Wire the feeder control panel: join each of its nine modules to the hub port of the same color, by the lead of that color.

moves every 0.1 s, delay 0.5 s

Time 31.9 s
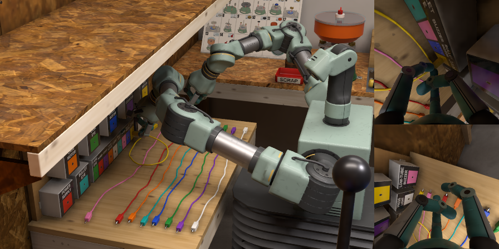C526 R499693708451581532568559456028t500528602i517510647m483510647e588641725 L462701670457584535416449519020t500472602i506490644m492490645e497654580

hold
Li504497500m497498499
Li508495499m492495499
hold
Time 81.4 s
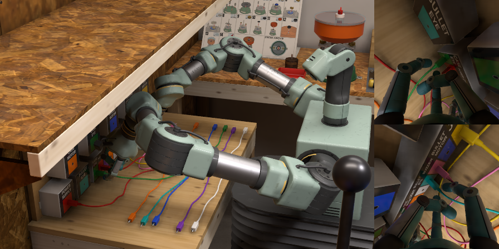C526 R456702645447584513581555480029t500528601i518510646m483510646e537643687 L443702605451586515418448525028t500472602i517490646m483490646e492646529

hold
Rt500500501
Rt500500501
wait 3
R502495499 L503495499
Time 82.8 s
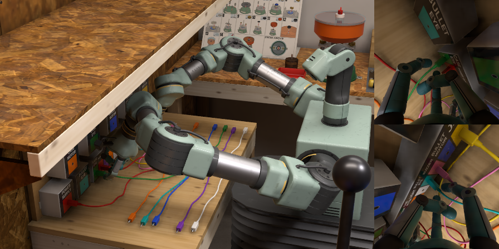C526 R456700645447584513581555480029t500528602i517510646m483510646e537642688 L443700605451586515418448525028t500472602i517490646m483490646e492645528

R538493534501536501500 L524493472498463502500
R539494535502536501500 L524495471498462502500
R539496535502536500500 L524496471498462501500
R538498536502536500500 L524497471499462501500
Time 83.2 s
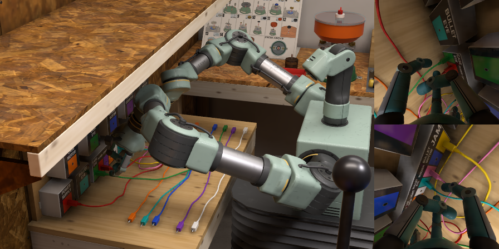C526 R464696651450583524576555465029t500528602i517510646m483510646e542635688 L449696599448585503415448507028t500472602i516490646m483490646e495638529

R538499535501536500500 L524497472499462501500
R538500535501536500500 L524498472498462502500
R538500534501536500500 L524497472498463502500
R537502534502536500500 L523497472498463502500
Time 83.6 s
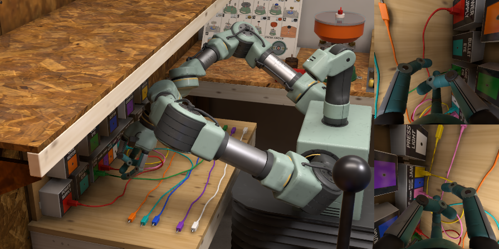C526 R477694663463583542555556438029t500528602i517510646m483510646e546630689 L457694589449584480421446472028t500472602i516490646m484490646e498632533

R534504532502535500500 L522497473499463501500
R531507529501533500500 L520500475499464501500
R523511523501528500500 L515506480499466501500
R516515517501524500500 L509512485499470501500
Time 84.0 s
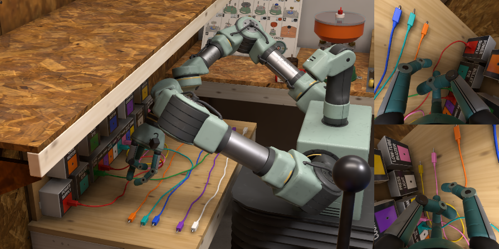C526 R490694675482582554526557422029t500528602i517510646m483510646e549628691 L465694579461583460441444442028t500472602i516490646m484490646e500629535

R508515510501517500500 L505514490499477501500
R504512505501512500500 L502512494499484501500
R502506502 L501507496499491500500
L501503498
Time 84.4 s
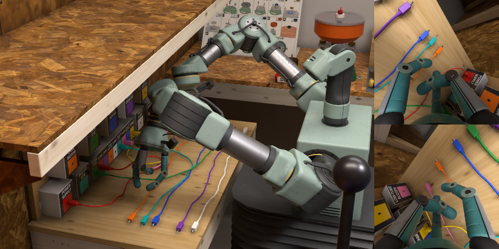C526 R501696685505581558494558419029t500528602i517510646m483510646e551629695 L472693570479582446470443424028t500472602i516490646m484490646e500629535

R501500500
hold
hold
hold
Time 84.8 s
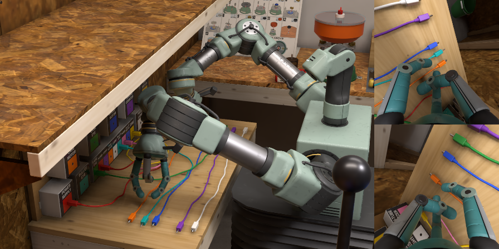C526 R504701689516581557478559422029t500528602i517510646m483510646e549632695 L474698567493581442491441419028t500472602i516490646m484490646e498633535

hold
hold
hold
L501499499
hold
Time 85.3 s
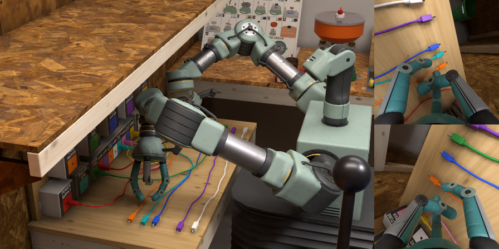C526 R505701689517581557478559423029t500528602i517510646m483510646e549632695 L474698566495581441493441420028t500472602i516490646m484490646e497633536

hold
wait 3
R502503503 L501503497
R504508507500501500500 L501507493
R506514511 L500514488
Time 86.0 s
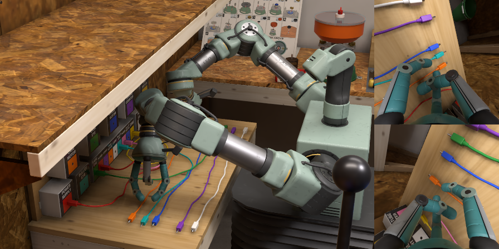C526 R505701689517581557478559423029t500528602i517510646m483510646e549632695 L474698566495581441493441420028t500472602i516490646m484490646e497633536

R506516512 L500518484501500501500
R505515510 L500519485
R503511506500501501500 L501517488
L501512493500500500500
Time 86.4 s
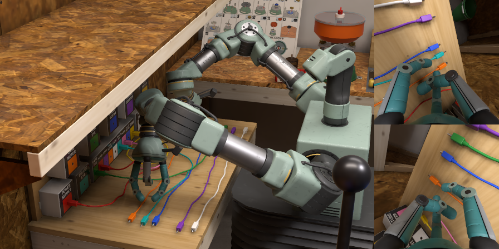C526 R505702690517581557477559423029t500528602i517510646m483510646e549633696 L474699566495581441492441420028t500472602i516490646m484490646e497634535

Ri500501501m500501501 L501508496
Ri500502502m500502502 L500504499
Ri500504503m500504503 Li500500501m500500501
Ri501506503m499506503 Li501498502m499498502
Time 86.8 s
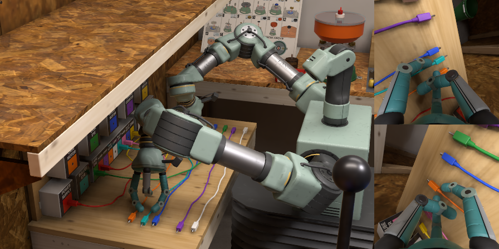C526 R506707693517581557477559423028t500528602i517509646m483509646e550636699 L474706561494581442493442419028t500472602i516490646m484490646e495638530

Ri502508503m498507502 Li501496503m499497503
Ri503509502m497509501 Li502494503m498495503
Li503493503m497494503
R501503501 Li499495502m501496502
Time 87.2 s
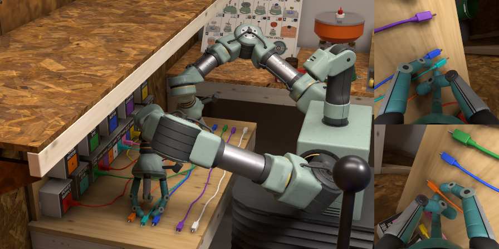C526 R506707693517581556476559423026t500528602i516508646m484508647e550636700 L474707560494581442493442419027t500472602i516492646m484492646e495639529

Li483507492m517508492
hold
hold
Li491502495m509502495
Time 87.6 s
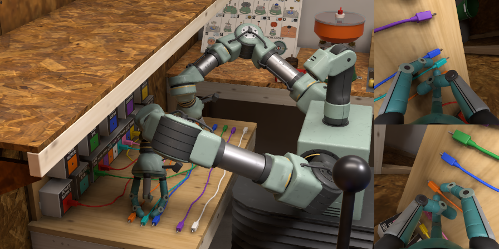C526 R506707693517581556476559423027t500528602i515509647m484509647e550636700 L474707560494581442493442419026t500472602i516492647m485492647e495639529

Li490501496m510501496
Lt500500499i489502495
Lt500500498i490501496m510501495
L501499500
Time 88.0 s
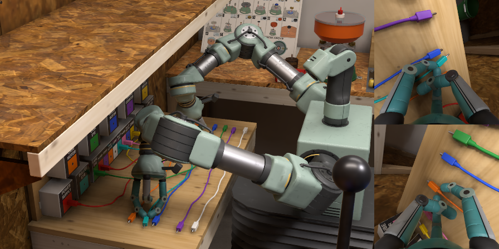C526 R506707693517581557476559423027t500528602i516509647m484510646e550636700 L474708560494581442493442419014t500472602i508497644m492498644e495640529

hold
hold
Ri489494498m510494499
Ri484491492m515491493
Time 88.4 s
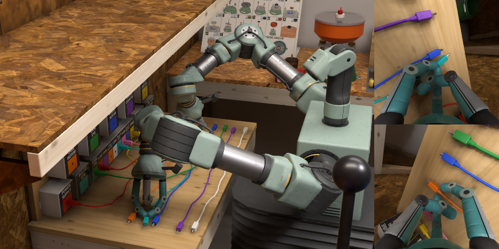C526 R506707693517581557476559423027t500528602i516509647m484510646e550636700 L474708560494581442493442419012t500472601i507497644m493498644e495640529

Ri486492492m513492493
Ri491495494m509495495
Ri492498496m508499497
Ri491499496
Ri491498496
Rt500500498
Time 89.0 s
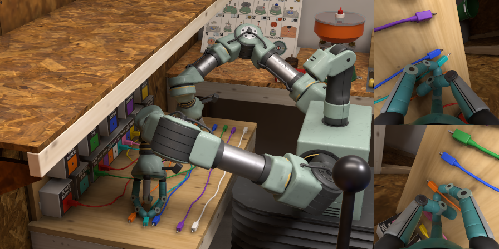C526 R506708694517581556476559423015t500528602i508503644m491504644e550637700 L474708560495581442493442419012t500472600i507497644m493498644e495640529

Ri491498496m508498496
hold
hold
R501493499500498500500 L501496501500503500500
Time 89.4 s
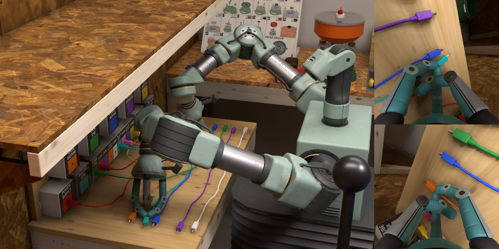C526 R506708694517581556476559423013t500528602i507501643m491503644e550637700 L474708560494581442493442419012t500472600i506497644m493498644e495640529

R500486498500496500500 L501492502501507500500
R496473496499491500500 L501485505501514500500
R490461494499485500500 L501479507501520499500
R478450491499478500500 L499475509501526499500
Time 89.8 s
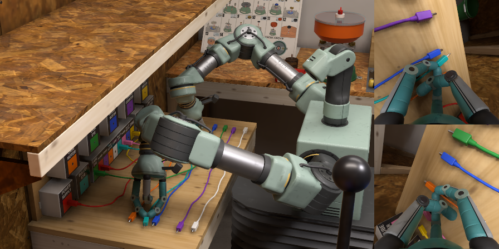C526 R506708694517581556476559423013t500528600i506500643m491502644e550637700 L474708560494581442493442419012t500472600i506497644m493498644e495640529

R469443488499472500500 L495475511501529498500
R466444480499468500500 L490478513501531498500
R471448471499467500500 L486481514501531498500
R485460455499468500500 L483484515501531498500
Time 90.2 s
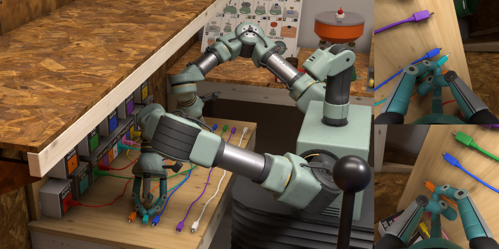C526 R506703693514581557481559421013t500528600i506500643m491502644e552632699 L474706561489582443485442420012t500472600i506497644m493498644e496636529

R499470440499469500500 L482484515502531498500
R507482428499471500500 L481486515502531498500
R507491423499472500500 L481487515502531498500
R498503423499472499500 L480492515501531499500
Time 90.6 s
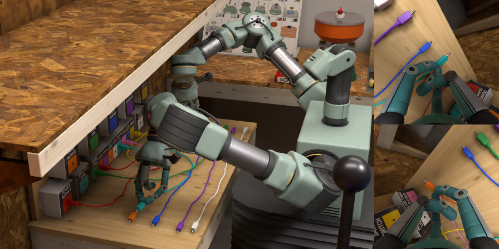C526 R495686688496582557506557418013t500528600i506500643m491502644e555623693 L471698565474583450459444428012t500472600i506497644m493498644e500631527

R488512425499472499500 L480496515501531499500
R476521432499472499500 L480502516501532499500
R466526440498473499500 L479504516502532498500
R455531453498473500500 L479506516502532498500
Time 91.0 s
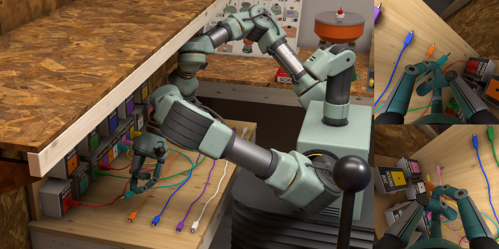C526 R493676669477583552534557425013t500528600i506500643m491502644e556618686 L465694570460584464435446447012t500472600i506497644m493498644e501629524

R446534463498473500500 L480507515502531498500
R443535473498473500500 L480507514501530499500
R444534479499475500500 L481508512501528499500
R452529488499479501500 L482508510501526499500
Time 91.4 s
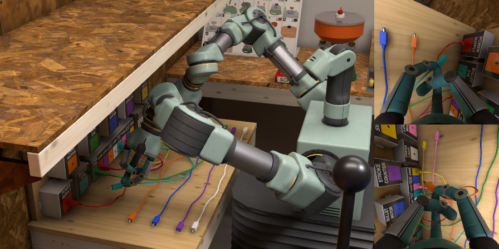C526 R488681644463583542557556439013t500528601i506500643m491502644e547621677 L457693576452585480419448472012t500472600i506497644m493498644e501633519

R462523495499484501500 L483508508502523499500
R474515502499489501500 L487507506501518499500
R483509505499493501500 L491504504501513500500
L496502502
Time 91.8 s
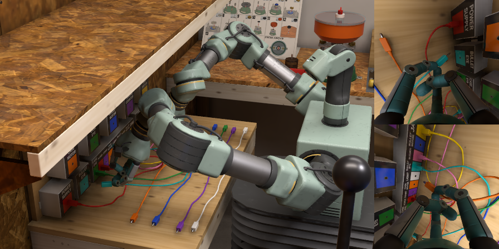C526 R471692631454584527573554458013t500528600i506500643m491502644e536632673 L450696581451587499413451502012t500472600i506497644m493498644e499639514

R497501503500498501500
R500499501
hold
hold
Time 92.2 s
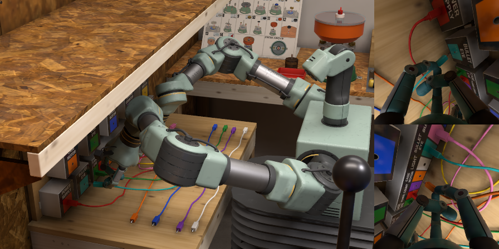C526 R458700629450585518579553471013t500528600i506500643m491502644e531641673 L444699584453588512415452523012t500472600i506497644m493498644e497644511

hold
L501498501
hold
L502498502
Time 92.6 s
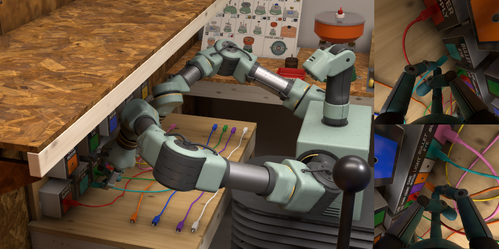C526 R456701629448584516580554473013t500528600i506500643m491502644e531641674 L444699585454587515417451526012t500472600i506497644m493498644e497645510

hold
hold
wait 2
R498500503 L497500502500504500500
R494502505 L493501503500506500500
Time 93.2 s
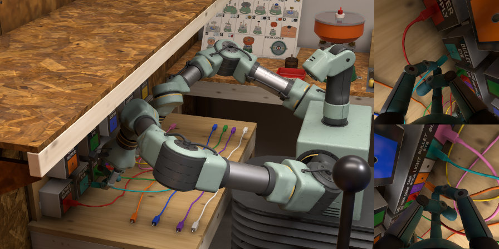C526 R456701629448584516580554473013t500528600i506500643m491502644e531641674 L444699585454587515417451526012t500472600i506497644m493498644e497645511

R493504504 L492503504500506500500
R494504501 L495503505
R497503499 L498503505
R498502499 L500503504
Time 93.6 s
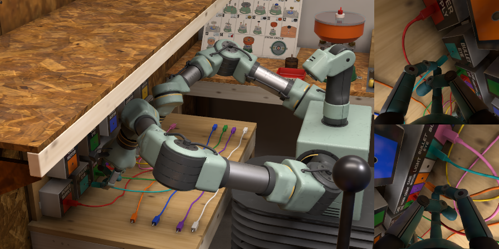C526 R456701629448584516580554473013t500528600i506500643m491502644e531641674 L444699585454587515417451527012t500472600i506497644m493498644e497645511

R498501500 L499502503
R498500501 L498500502
R497498501 L497498502
R496497500 L496496501
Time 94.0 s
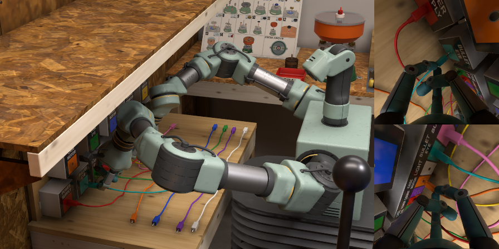C526 R454702630449584516580554473013t500528600i506500643m491502644e530643673 L441701586455588517418452531012t500472600i506497644m493498644e496647511

R496496500 L497496501
R497496500
R498497500
Ri491496495
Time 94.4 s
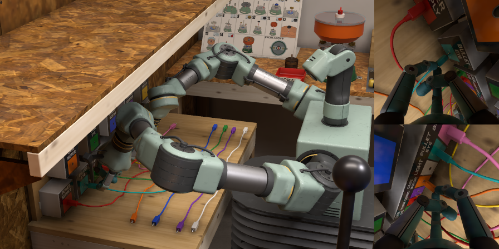C526 R453703630449584516580554473013t500528601i506501643m491503644e530644673 L441702587455588517418452531012t500472600i506497644m493498644e495647512

Rt500500501m507497496
Ri491495494
Rt500500501
hold
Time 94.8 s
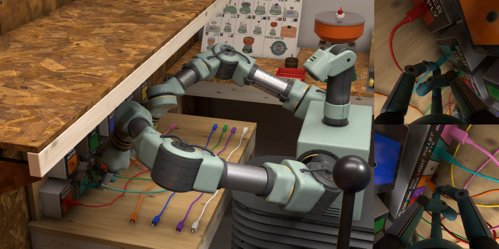C526 R452702630449584516580554473013t500528600i506503644m492503644e529644672 L440701587455588517418452531013t500472600i506495644m493496644e495647513

R498498502 L498498501
R496497503 L495497502
R493497505 L492497503
R490497506 L489497504
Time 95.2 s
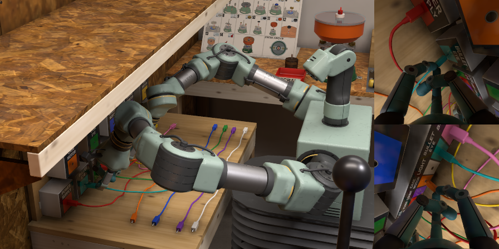C526 R452702629449584516580554473013t500528601i506503644m492503644e529644672 L440701587455588517418452531013t500472600i506495644m493496644e495647513

R489498507 L487498504
R487498507 L486497505
R487498507m507493495 L485497505t500500502
R488499506i491491493 L486498505i491509494m511509493
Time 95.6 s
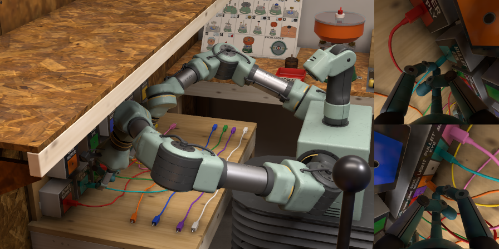C526 R452702630449584516580554473014t500528602i506504644m491504644e529644672 L439701587455588517418452531014t500472600i506494644m493495645e495647514

R491499506t500500501i491491494m508493496 L491499503t500500499i491510494
R495500504m508492495 L496500502i491510494m511509493
R500501502 L501501500i491510494
R505503499 L506502498
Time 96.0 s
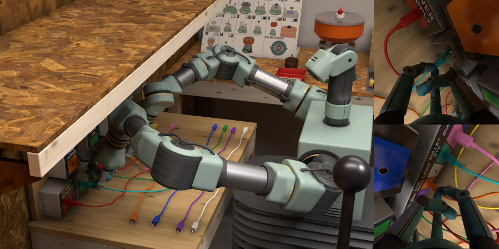C526 R450701630449585516580553473017t500528602i506507644m491507645e529645671 L436700588456588517418452531019t500472601i506490645m492490646e494647516

R507502498 L508502498
hold
Rt500499499
Ri491496495m508498496 L503498500
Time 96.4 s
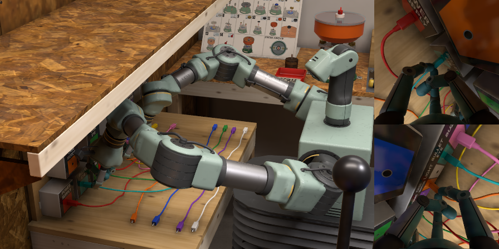C526 R450701631449585516580553473017t500528603i506508645m491508645e529645671 L436700588456588517418452531020t500472600i506489645m492490646e494648516

Ri491497495
Rt500500501m507499497
hold
hold
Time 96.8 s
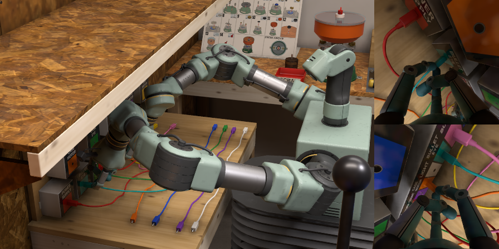C526 R451702630449584516580554473013t500528602i506502644m491502644e529644672 L437701588455588517418452531014t500472600i506495644m493496645e495648514

Li501499499m499499499
Li508495499m492495499
Lt500500501
Li509495500m491495500
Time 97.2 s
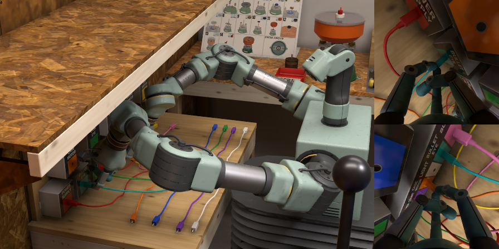C526 R451702630449584516580554473012t500528602i506502644m491502644e529644672 L437701588455587517418452531013t500472600i506496644m493497645e495647514

R501499500 Lt500500502i506497502m494496502
Li503499503m498498503
hold
hold
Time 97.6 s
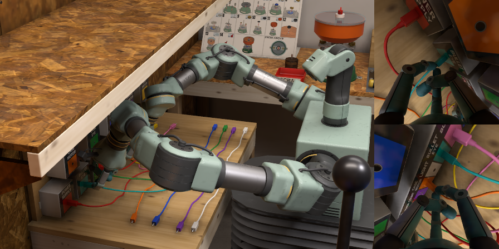C526 R451702630448584516580554473012t500528603i506502644m491502644e529644672 L437701588455587518418451531021t500472600i511493643m488493643e495647514

hold
hold
Ri508505501m492505499
Rt500500498i508505500
Ri508505499m492505499
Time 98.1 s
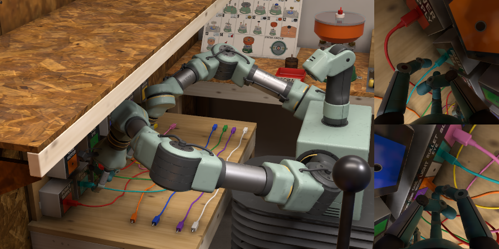C526 R451702630448584516580554473012t500528603i506502644m491502644e529644672 L437701588455587517418451531029t500472602i517490646m483490646e495647514

Rt500500498i510506501m493505501
Ri505504503m497503503
Rm500502503
Rt500500501i499501502m502500503
